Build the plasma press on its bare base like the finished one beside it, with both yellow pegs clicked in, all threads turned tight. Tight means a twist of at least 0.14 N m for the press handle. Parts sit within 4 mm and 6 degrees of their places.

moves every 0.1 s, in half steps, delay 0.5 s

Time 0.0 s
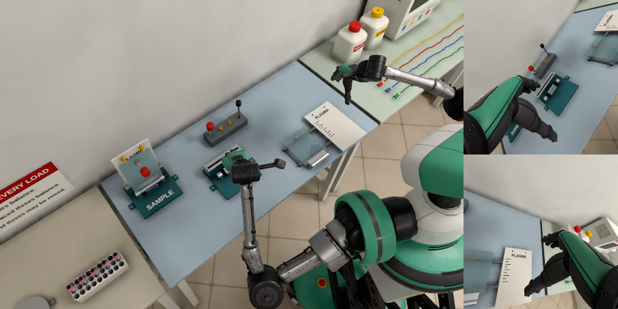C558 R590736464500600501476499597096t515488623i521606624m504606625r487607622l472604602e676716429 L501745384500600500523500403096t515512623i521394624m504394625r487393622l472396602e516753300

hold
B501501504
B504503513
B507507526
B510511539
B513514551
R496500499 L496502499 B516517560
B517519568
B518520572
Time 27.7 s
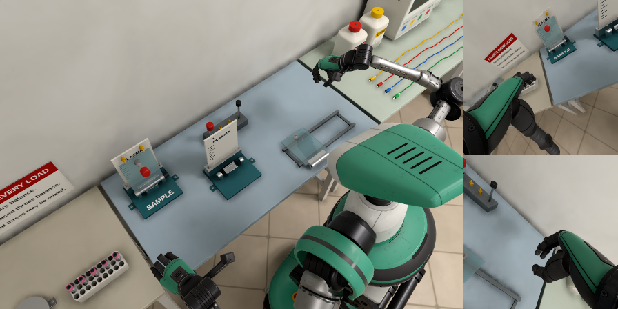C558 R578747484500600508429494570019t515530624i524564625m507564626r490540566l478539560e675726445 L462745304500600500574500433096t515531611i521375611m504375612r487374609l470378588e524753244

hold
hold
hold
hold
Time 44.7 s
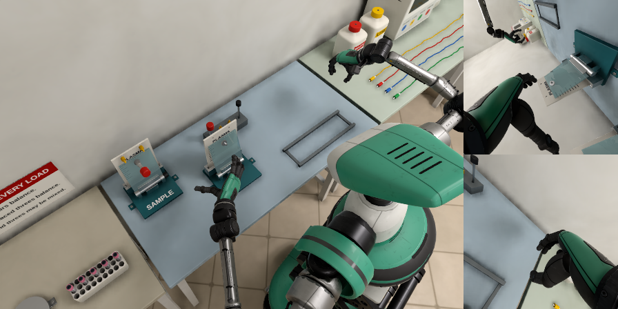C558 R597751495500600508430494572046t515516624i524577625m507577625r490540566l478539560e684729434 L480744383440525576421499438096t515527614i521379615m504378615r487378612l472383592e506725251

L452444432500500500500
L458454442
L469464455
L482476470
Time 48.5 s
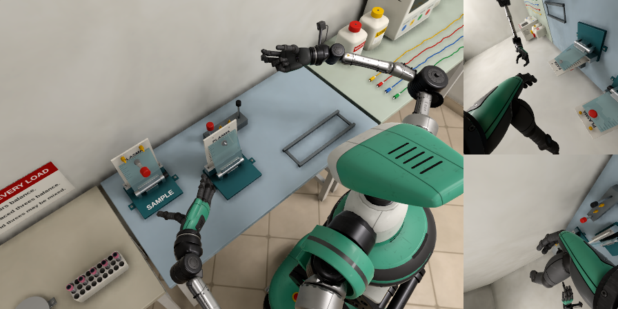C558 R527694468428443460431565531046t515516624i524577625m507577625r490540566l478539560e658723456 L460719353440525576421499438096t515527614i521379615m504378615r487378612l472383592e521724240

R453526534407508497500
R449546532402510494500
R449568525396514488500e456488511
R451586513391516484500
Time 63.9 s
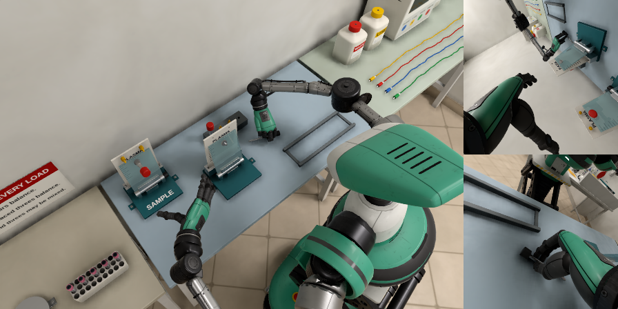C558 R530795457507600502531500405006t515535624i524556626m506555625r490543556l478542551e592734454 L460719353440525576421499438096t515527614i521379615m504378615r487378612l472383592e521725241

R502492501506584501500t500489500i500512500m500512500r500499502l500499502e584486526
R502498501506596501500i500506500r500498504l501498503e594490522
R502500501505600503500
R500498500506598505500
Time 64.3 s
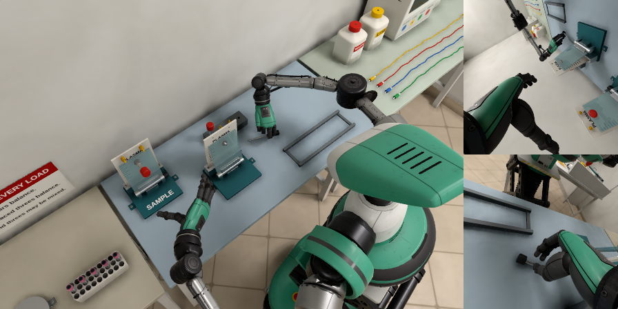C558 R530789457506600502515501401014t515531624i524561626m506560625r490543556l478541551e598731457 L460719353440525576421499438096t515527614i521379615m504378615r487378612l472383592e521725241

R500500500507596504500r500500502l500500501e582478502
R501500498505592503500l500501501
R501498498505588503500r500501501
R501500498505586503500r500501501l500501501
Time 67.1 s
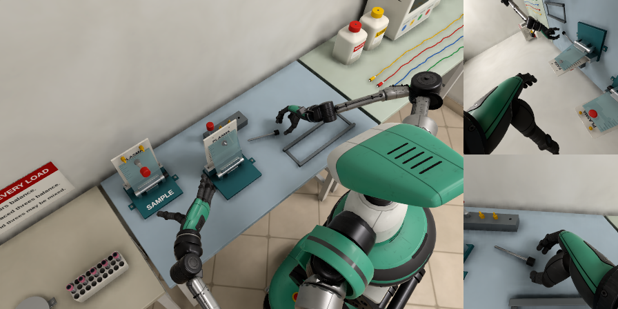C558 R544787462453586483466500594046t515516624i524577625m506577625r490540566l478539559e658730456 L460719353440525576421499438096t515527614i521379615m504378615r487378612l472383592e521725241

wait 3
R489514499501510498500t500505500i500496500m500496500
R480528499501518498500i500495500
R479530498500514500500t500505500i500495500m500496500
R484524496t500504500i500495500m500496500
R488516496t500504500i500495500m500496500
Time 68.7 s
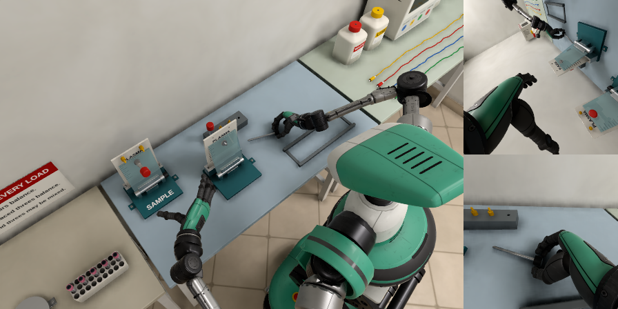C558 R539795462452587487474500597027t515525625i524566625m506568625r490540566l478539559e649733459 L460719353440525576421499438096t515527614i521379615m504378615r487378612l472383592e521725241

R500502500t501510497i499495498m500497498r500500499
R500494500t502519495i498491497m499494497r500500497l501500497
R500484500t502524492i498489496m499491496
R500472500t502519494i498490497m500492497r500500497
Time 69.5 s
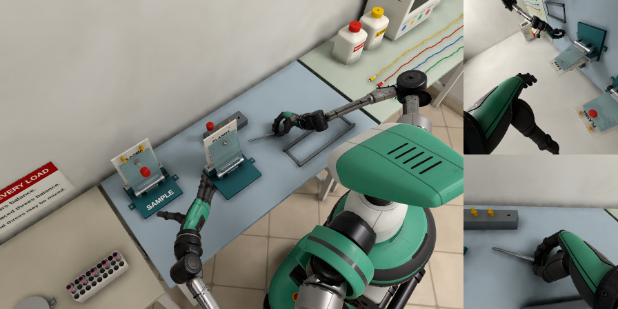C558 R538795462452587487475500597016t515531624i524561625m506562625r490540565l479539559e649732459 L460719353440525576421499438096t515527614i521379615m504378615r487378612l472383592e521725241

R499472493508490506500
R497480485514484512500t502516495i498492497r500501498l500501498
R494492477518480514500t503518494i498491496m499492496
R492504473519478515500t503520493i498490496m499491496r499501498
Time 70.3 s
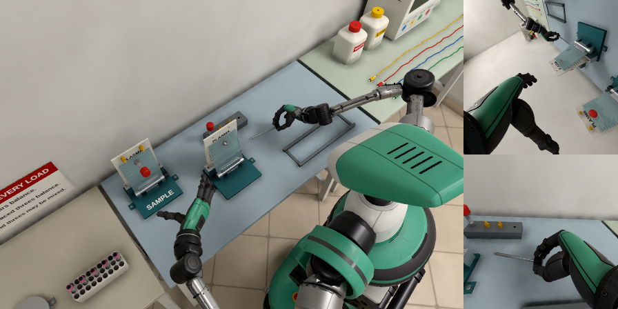C558 R538783460449585489468493595015t514531624i524560626m507563625r491540558l479540553e653730458 L460719353440525576421499438096t515527614i521379615m504378615r487378612l472383592e521724241

R494520481518478514500t502515496i499493498m500494498
R494516486515484510500
R496512491510488507500
R497506496504494505500m499493497
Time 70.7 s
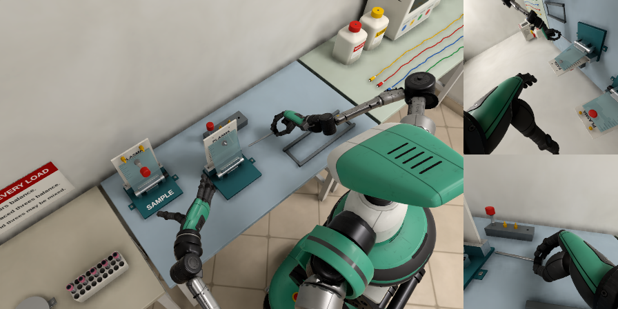C558 R536784455442581493456477587015t514532624i524560625m506562625r490541557l478541551e655732457 L460719353440525576421499438096t515527614i521379615m504378615r487378612l472383592e521724241

hold
hold
hold
R502498501494498511500
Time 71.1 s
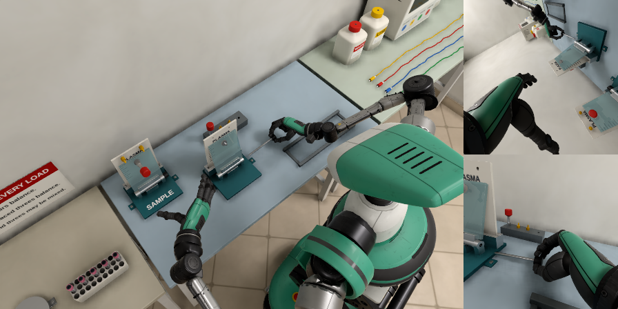C558 R534788450435576495446459573015t514531624i524560626m506563625r490543556l478542551e656735456 L460719353440525576421499438096t515527614i521379615m504378615r487378612l472383592e521724241

R504496502488498519500
R506498501489498517500
R506498501491498513500
R502498501494498508500
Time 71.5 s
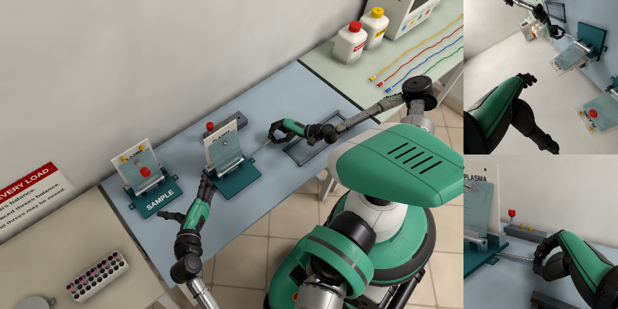C558 R533789450434575494445456571014t515532624i524560625m506563625r490543556l478542551e656735456 L460719353440525576421499438096t515527614i521379615m504378615r487378612l472383592e521724241

R500500500
hold
hold
R500498500
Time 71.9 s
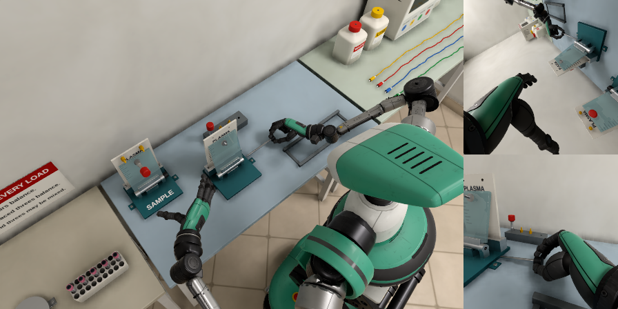C558 R534788450427567489448455573014t515532624i524559625m506563625r490543556l478542551e658736455 L460719353440525576421499438096t515527614i521379615m504378615r487378612l472383592e521724241

hold
Re504506497
Re507514495
hold
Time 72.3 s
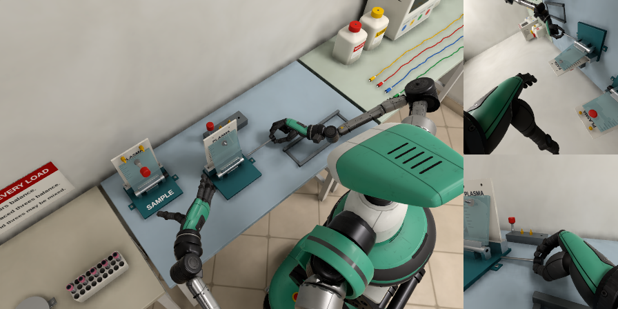C558 R534788450425564487449456574013t515532624i524558625m506563625r490543556l478542551e658736455 L460719353440525576421499438096t515527614i521379615m504378615r487378612l472383592e521724241

Re508514493
hold
Re509516491
hold
Re509518491
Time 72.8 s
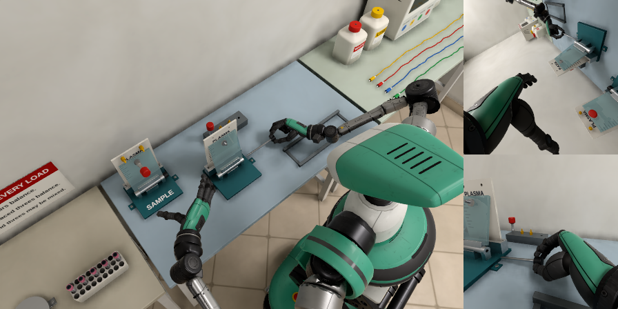C558 R534788450425565487449456574013t515532624i524558625m506563625r490543556l478542551e659738455 L460719353440525576421499438096t515527614i521379615m504378615r487378612l472383592e521725241

Ri499495498m500492496e507522490
Re507520490
Re507518490
Re508520489
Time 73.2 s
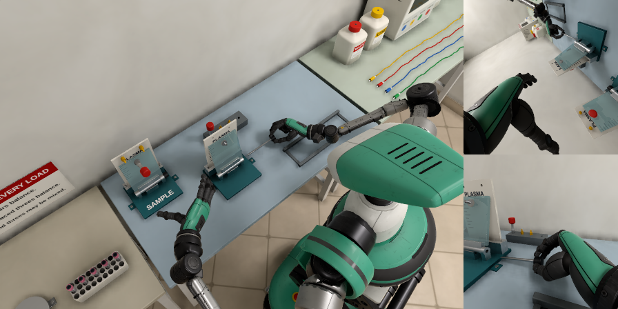C558 R534788450425565487449456574013t515532624i524558625m506563625r490543556l478542551e661740453 L460719353440525576421499438096t515527614i521379615m504378615r487378612l472383592e521725241

Re509522487
R500498500e509524487
Re508528484
R500500500499502502500t500514495e509530482
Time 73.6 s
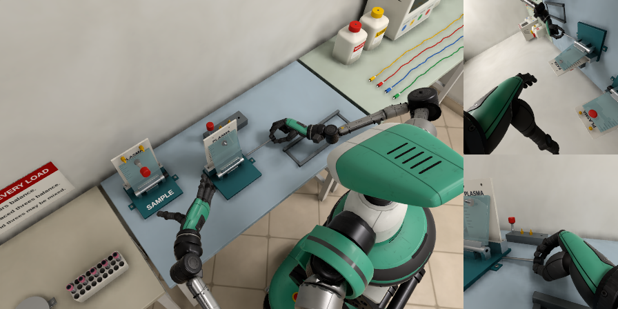C558 R534788450425565487449456574013t515532624i524558625m506563625r490543556l478542551e662744451 L460719353440525576421499438096t515527614i521379615m504378615r487378612l472383592e521725241

Re509532478
Re508536475
R500498500497496505500e512536472
R500498504491490513500e513534471
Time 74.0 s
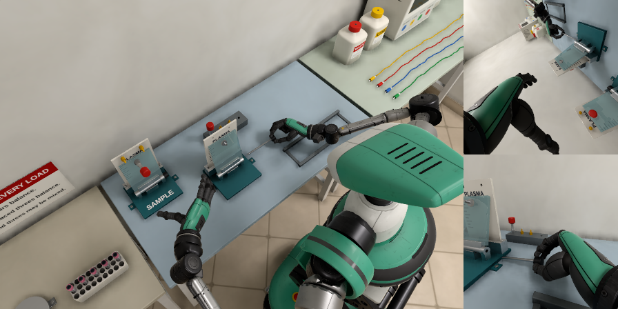C558 R534788449425565487449456574013t515532624i524558625m506563625r490543556l478542551e664749449 L460719353440525576421499438096t515527614i521379615m504378615r487378612l472383592e521725241

R501498507486486518500
R503498508486486518500
R503500504489490512500
R502500501
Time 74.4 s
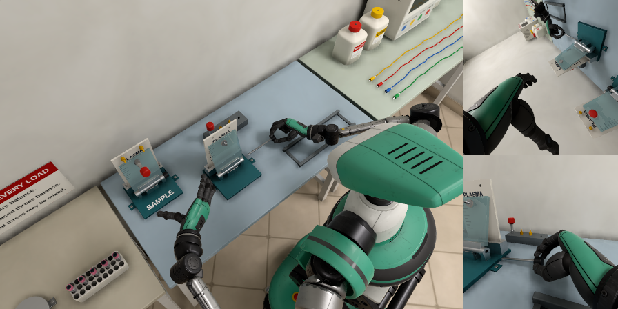C558 R534788449424564486449456574013t514532624i524558625m506563625r490543556l478542551e666756444 L460719353440525576421499438096t515527614i521379615m504378615r487378612l472383592e521724241

hold
hold
R502504496496498507500
R503508495491496513500
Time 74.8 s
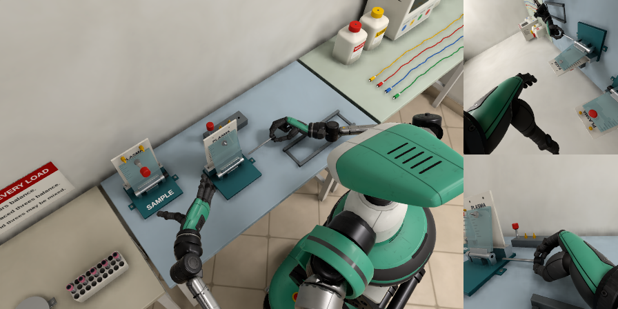C558 R534788450419553474447456573013t514532624i524558625m506563625r490543556l478542551e669762438 L460719353440525576421499438096t515527614i521379615m504378615r487378612l472383592e521725241

R502506496493498510500
hold
hold
hold
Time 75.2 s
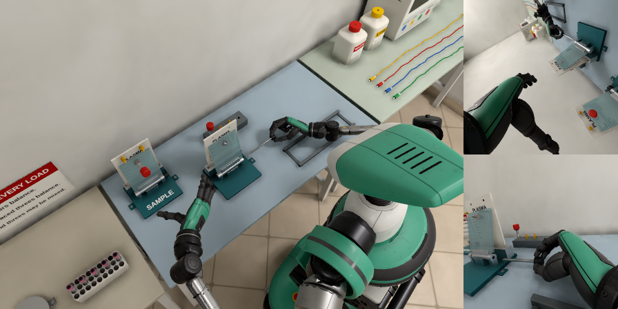C558 R534787450419552472447457573013t514532624i524558625m506563625r490543556l478542551e669763437 L460719353440525576421499438096t515527614i521379615m504378615r487378612l472383592e521725241

R501492498501500498500i499497499
R503484495502502496500
R503484495502502496500
R501486494
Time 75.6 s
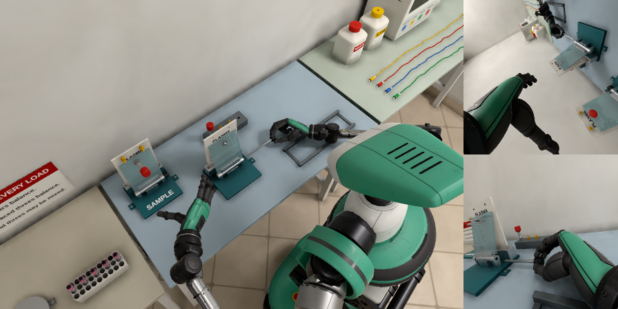C558 R534788449417545469449457574012t514533624i524557624m506563625r490543556l478542551e669769432 L460719353440525576421499438096t515527614i521379615m504378615r487378612l472383592e521725241

R501492498501500498500
hold
R500500500
hold
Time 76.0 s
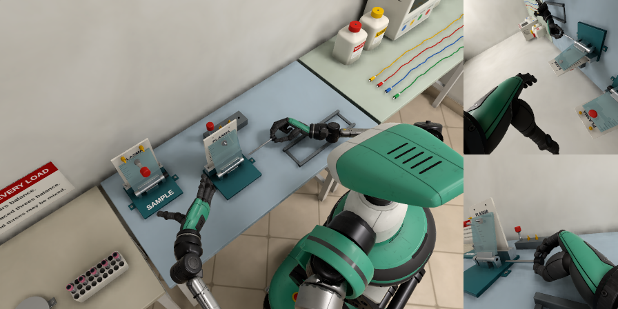C558 R534787449417547470449457574012t515533624i524557625m506563625r490543556l478542551e670767433 L460719353440525576421499438096t515527614i521379615m504378615r487378612l472383592e521725241

R498498499
R489498492501500503500
R480498483500498504500
R476498481
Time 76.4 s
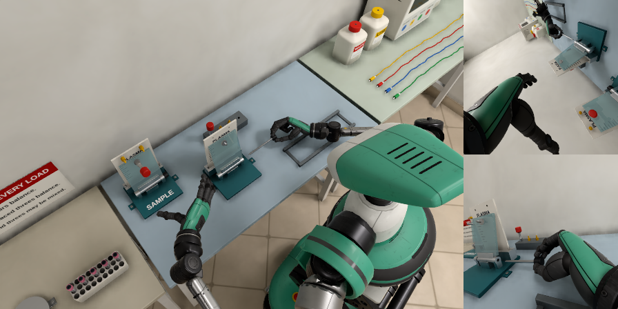C558 R535785448418548470448457574012t515533624i524557625m506563625r490543556l478542551e670765435 L460719353440525576421499438096t515527614i521379615m504378615r487378612l472383592e521725241

R480498483
R486498488
R491498491
R492498494
R490500493
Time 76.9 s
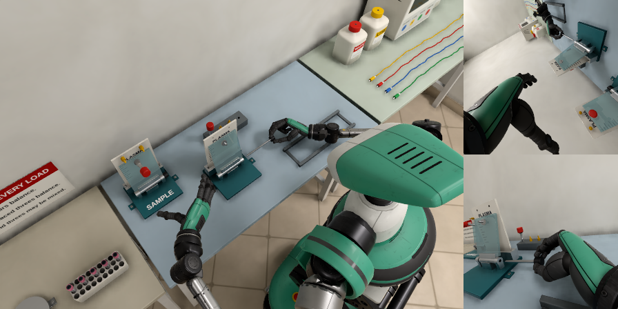C558 R532785447417547470448456574012t515533624i524557625m506563625r490543556l478542551e668767435 L460719353440525576421499438096t515527614i521379615m504378615r487378612l472383592e521725241

hold
Rt500513496i499498499m500491496
hold
hold
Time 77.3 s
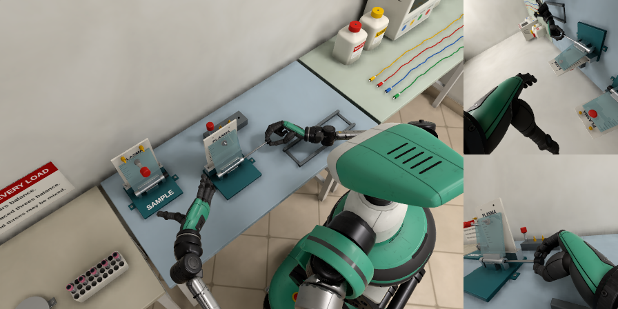C558 R529785444417547469448456574012t515533624i524557625m506563625r490543556l478542551e665769436 L460719353440525576421499438096t515527614i521379615m504378615r487378612l472383592e521725241

R497508501
R492516503
R488516498
R481508488
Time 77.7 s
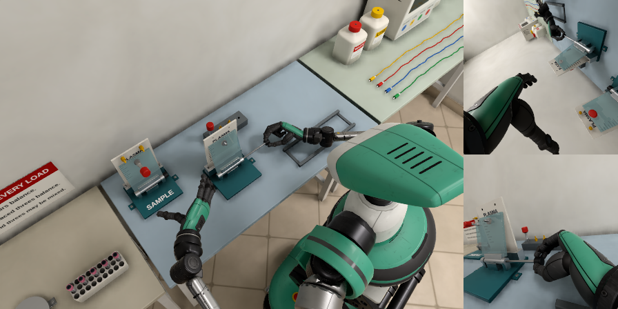C558 R527785443417547469448456574013t514533624i523558624m506563625r490543556l478542551e664770436 L460719353440525576421499438096t515527614i521379615m504378615r487378612l472383592e521725241

R469502477
R458500469
R449500460
R446500456
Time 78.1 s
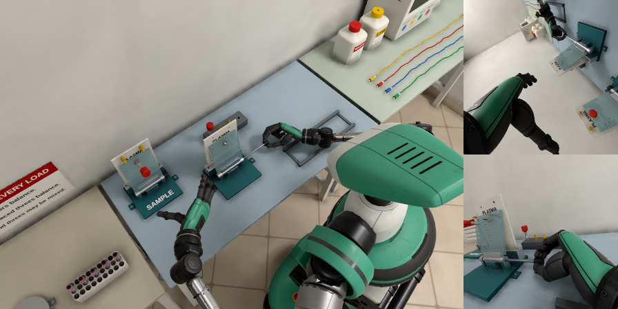C558 R526787443417546469448456574013t514533624i523558624m506563625r490543556l478542551e663771435 L460719353440525576421499438096t515527614i521379615m504378615r487378612l472383592e521725241

R452498462e451522504
R463500472
R481500485
hold
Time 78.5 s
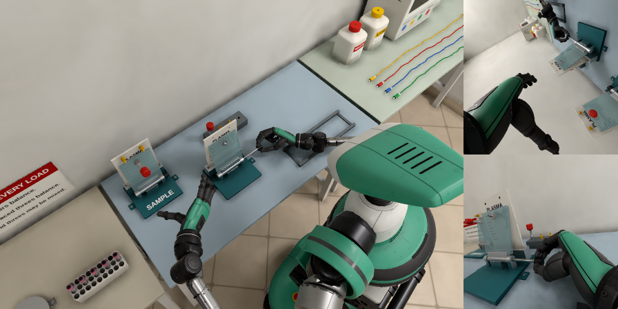C558 R519788438417546469448456574013t514533624i523558624m506563625r490543556l478542551e657776435 L460719353440525576421499438096t515527614i521379615m504378615r487378612l472383592e521725241

R501500498
hold
R500500500t499510497i500498500m500492497
R500500500496500498500t500503499i500499500m500497499
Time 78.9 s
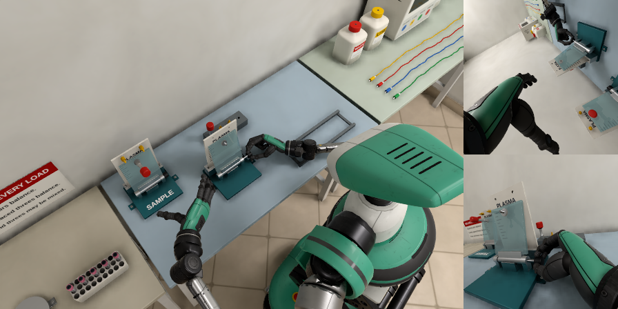C558 R509788430417546469448456574013t514533624i523558624m506563625r490543556l478542551e647781435 L460719353440525576421499438096t515527614i521379615m504378615r487378612l472383592e521725241

R501500503t500499500i500501500m500501500
R503500504t500499500
R506500505499500497500t500498500i500502500m500501500
R518498514t500498500i500503500m500502500
R525498522500502500500t500495500i500507500m500505500r500499501l500499501
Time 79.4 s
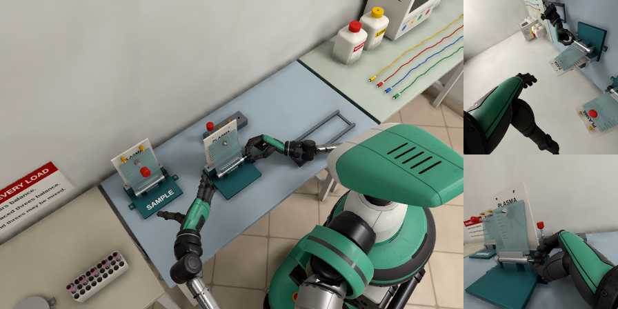C558 R509788430417546469448457574013t514533624i524558625m506564625r490543556l478542551e646782435 L460719353440525576421499438096t515527614i521379615m504378615r487378612l472383592e521725241

R514496521505514496500t500495500i500507500m500504500r500499502l500498504
R495490518508526489500m500501500r500498506l500499503
R485488512507528486500t501498500m501499500r500499504l501499505
R484492510506526488500i500501500r500499506
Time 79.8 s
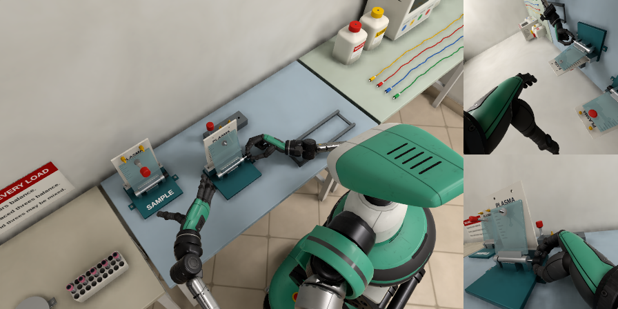C558 R510788431418547468447459574017t514530624i524560625m506566625r490543556l478542551e646780436 L460719353440525576421499438096t515527614i521379615m504378615r487378612l472383592e521725241

R480496494505516494500r500499505l501499504e464518490
R475496483r500499503l500500502
R476498481r500500502l500500502
R482500486
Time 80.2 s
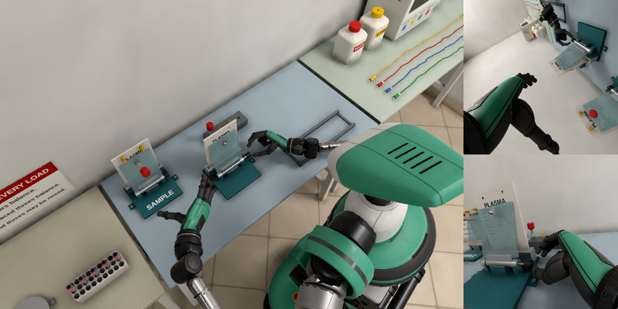C558 R512787436417553481455458579028t514526624i524567625m506569625r490541560l478540554e648780436 L460719353440525576421499438096t515527614i521379615m504378615r487378612l472383592e521725241

R490500493
Ri500501501
Rt504498501
Rt505498501
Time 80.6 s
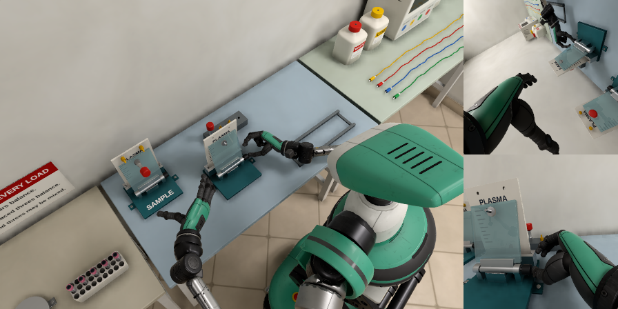C558 R507786435418556490461458582028t515525624i524568625m507568625r490540565l479539559e640784435 L460719353440525576421499438096t515527614i521379615m504378615r487378612l472383592e521725241

Rt505497502
Rt506497502
Rt507496501
hold
Rt508496501
R499500497t508493501i500502500m500503500
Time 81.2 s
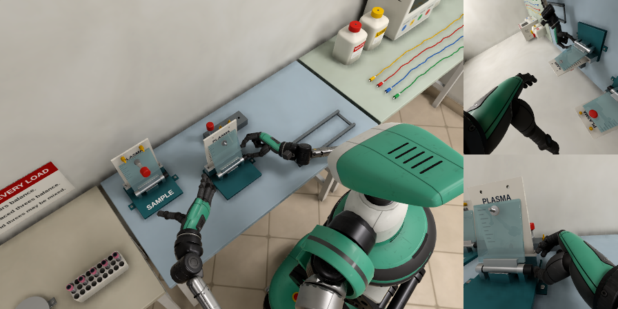C558 R506787434418557490461458582027t512527624i524569626m507568625r490540566l479539560e638785434 L460719353440525576421499438096t515527614i521379615m504378615r487378612l472383592e521725241

R509500505t509492501
R510490514498500495500t508492501
R506472528500500482500t505494500
R497458537503500472500t499499500
R488456541506500467500t495503499
R480458543505500464500t495504500
R474462545505500464500
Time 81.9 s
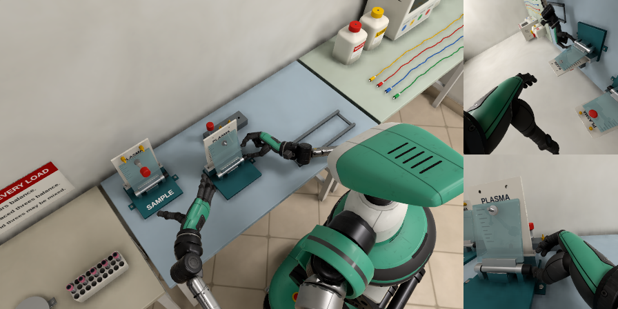C558 R507787435418557490461458582032t516523625i524570626m507571625r490540566l479539560e639784434 L460719353440525576421499438096t515527614i521379615m504378615r487378612l472383592e521725241

R469466547505500464500t498502500
R464470547505500464500e424454525
R463476546504500466500
R462482548504500466500
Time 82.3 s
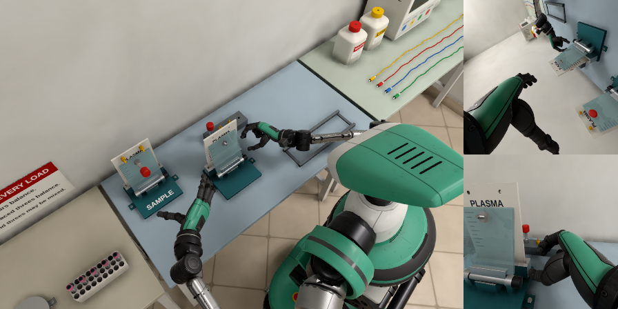C558 R507781440427568491455463581038t520518625i524571626m507571625r490540566l479539560e633776444 L460719353440525576421499438096t515527614i521379615m504378615r487378612l472383592e521725240

R462490548505500464500
R460498547507500465500
R462510543506500467500
R467522537505500469500
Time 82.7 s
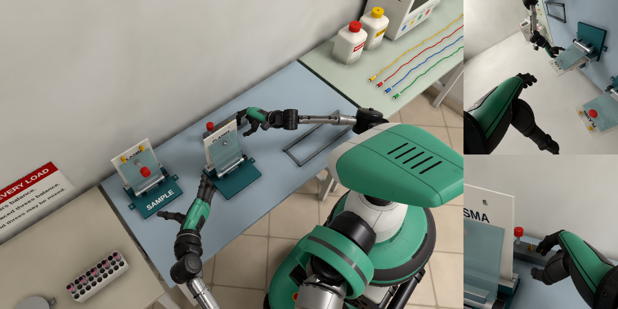C558 R502774451448585494446473580034t515522625i524571626m507571625r490540566l479539560e618767451 L460719353440525576421499438096t515527614i521379615m504378615r487378612l472383592e521725241

R475530526503500472500
R484530517504500479500
R493522510504500488500
R498510504503500495500
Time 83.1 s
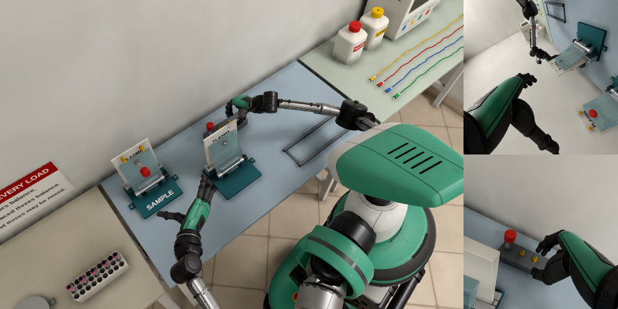C558 R493772462476597497440488579034t515523624i524571626m507571625r490540566l479539560e601757451 L460719353440525576421499438096t515527614i521379615m504378615r487378612l472383592e521724241

hold
hold
hold
R503516499
